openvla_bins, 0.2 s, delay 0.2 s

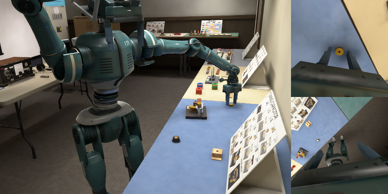R -62 -169 840, 4 94 34, -76 25 -60, 110. L 542 36 1629, 5 95 32, 92 -17 35, 48. Base. Camera 631, -4 -94 -34

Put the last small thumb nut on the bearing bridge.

128 128 128 128 128 128 255 128 129 128 128 128 128 111 128 128 128
